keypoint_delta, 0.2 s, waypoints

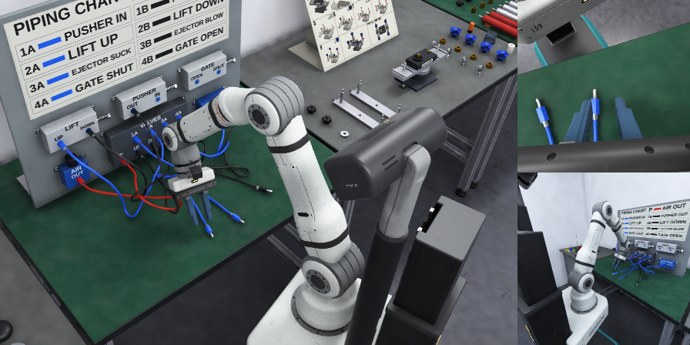R -99 1166 1038, 25 86 -44, -88 1 -48, 29. Base. Camera 1222, 3 69 72, 100 -4 0

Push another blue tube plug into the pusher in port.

R517520503493504502491504505 B500500500
